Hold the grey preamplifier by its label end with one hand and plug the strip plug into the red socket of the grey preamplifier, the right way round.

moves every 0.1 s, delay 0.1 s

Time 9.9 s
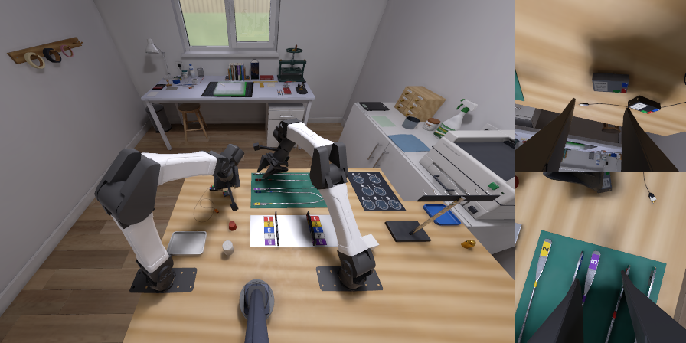C546 R504642378456587479456500590044 L468652369491585553402500483052

L505481513498533494500
L505490515498533495500
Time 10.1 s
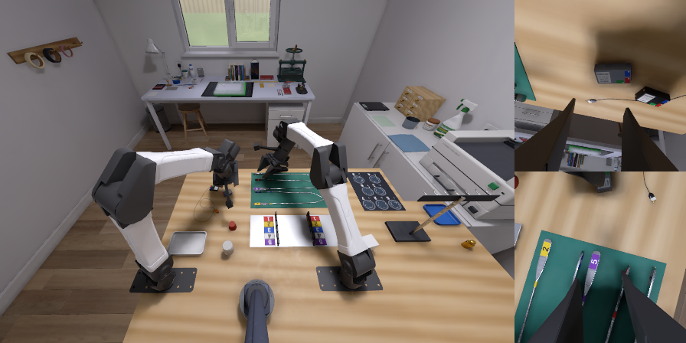C546 R504642378456587479456500590044 L468650370498586550400501495052

L507493518500534495500
L508493521502534494500
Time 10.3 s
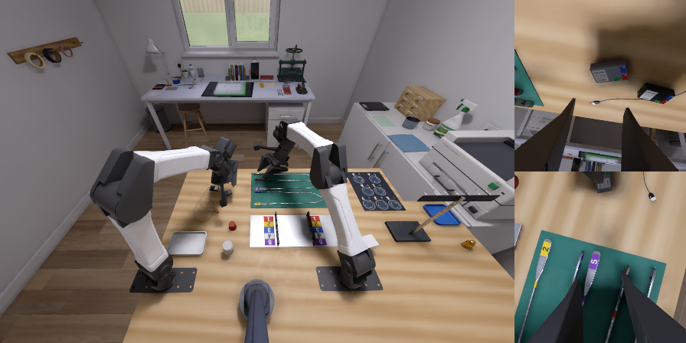C546 R504642378456587479456500590044 L467650371504588548400502505052

L508493523505533494500
L507494523506533494500
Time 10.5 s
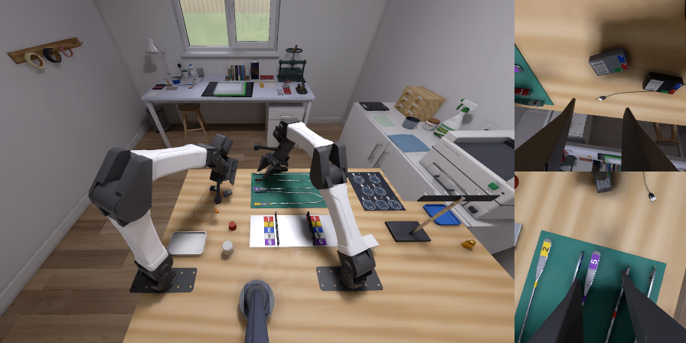C546 R504642378456587479456500590044 L467649373514587547402504522052

L506493525508532494500
L506492527510532494500
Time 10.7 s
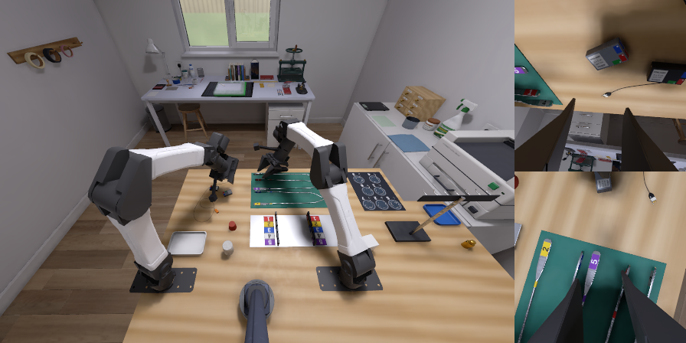C546 R503642378456587479456500590044 L467648375522586545406506534052

L505494527511531494500
L502501523511530494500
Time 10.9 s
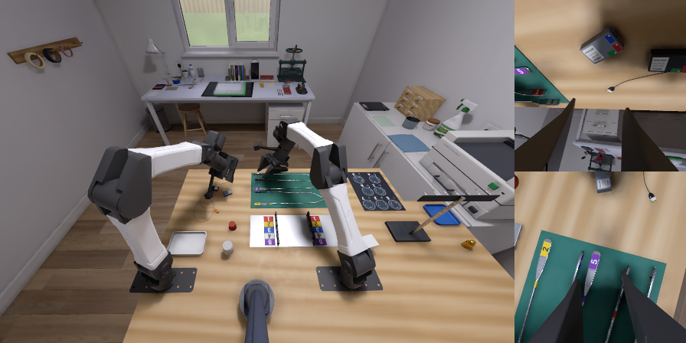C546 R503642378456587479456500590044 L467648377529585544411507546052

L500505521511528495500
L499507521511525495500
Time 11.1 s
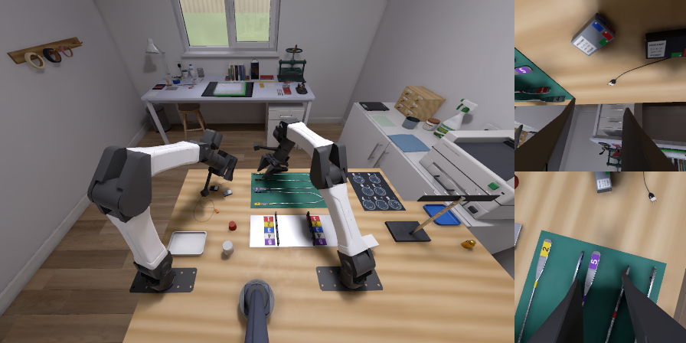C546 R503642378456587479456500590044 L467647380536582544418506556052

L499509520511522496500
L499511517510519496500
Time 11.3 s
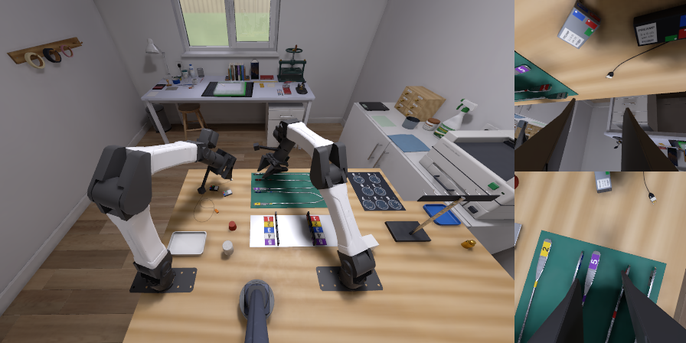C546 R503642378456587479456500590044 L466647383542579544424505565052

L499513515509516497500
L498516512507513497500
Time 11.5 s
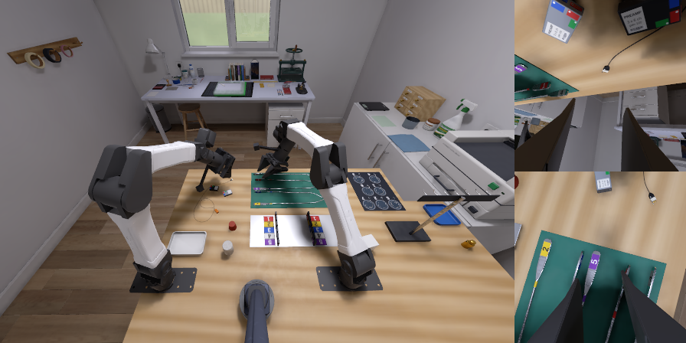C546 R503642378456587479456500590044 L465647385547576545429502570052

L498520508504510498500
L498524503501507499500
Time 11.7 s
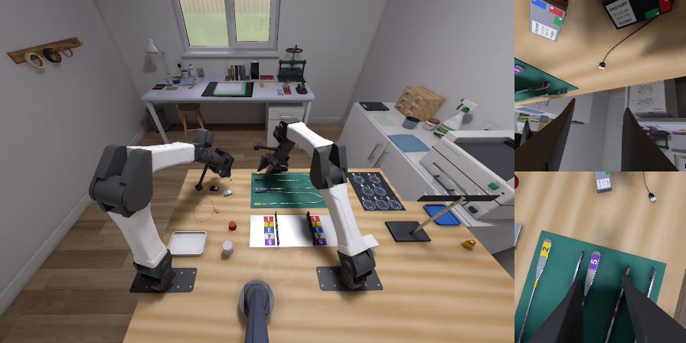C546 R503642378456587479456500590044 L465647387550574545433500574052

L498524500499505500500
L499521498498503500500
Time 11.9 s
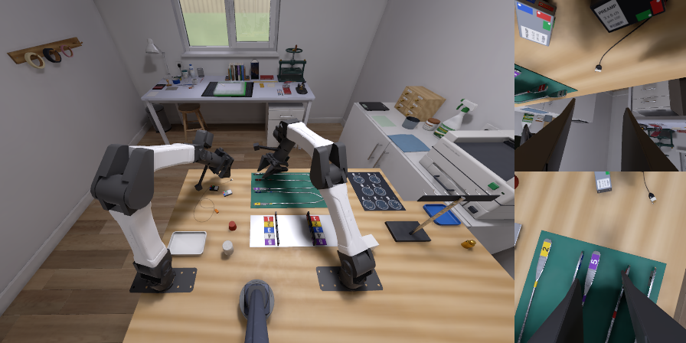C546 R503642378456587479456500590044 L465649388551573545435499576052

hold
hold
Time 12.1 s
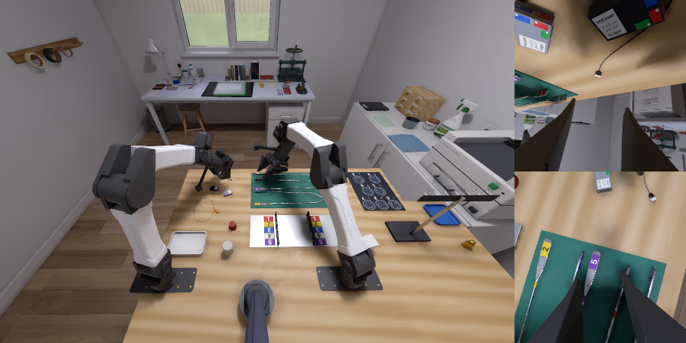C546 R503642378456587479456500590044 L465651388551574544435500576052

hold
L503516505500498500470
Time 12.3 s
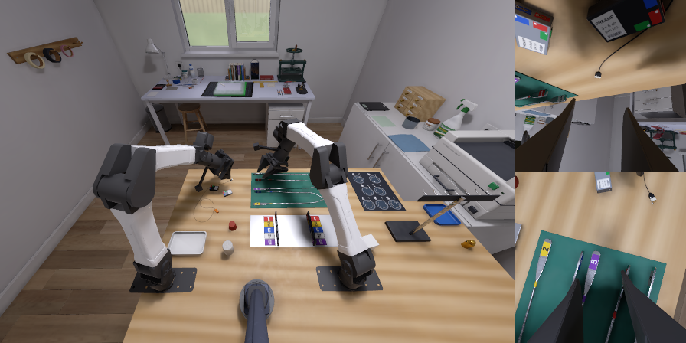C546 R503642378456587479456500590044 L465651388551574544435500576052

L507520509501495500500
L511527509
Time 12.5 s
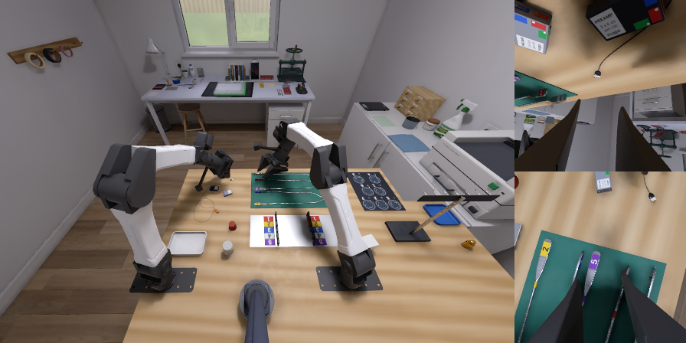C546 R503642378456587479456500590044 L465651388552573544435499576031

L511532506500495501500
L510534500
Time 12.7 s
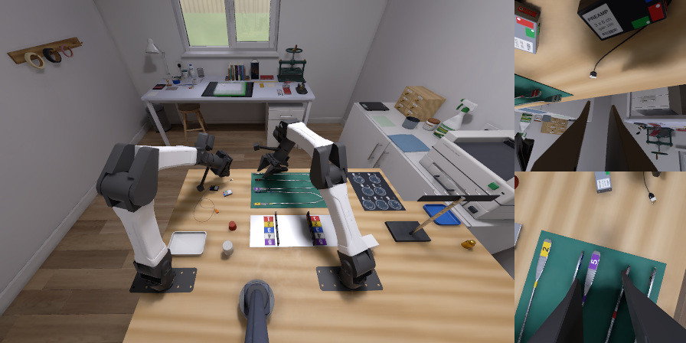C546 R503642378456587479456500590044 L466653390551573546434499575022

L507534497498498501500
L503531497498498501500
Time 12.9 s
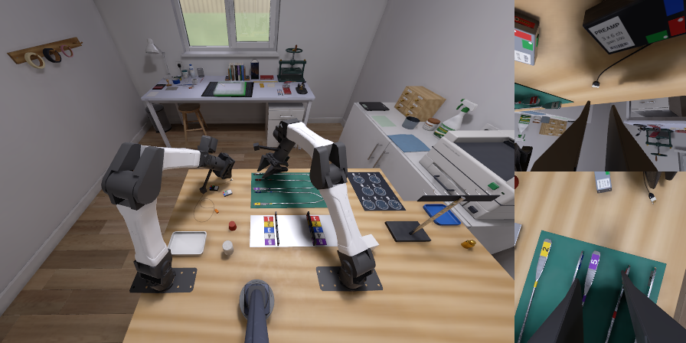C546 R503642378456587479456500590044 L468657390551573546434499575022

L500529497498498502500
L500525496498498502500
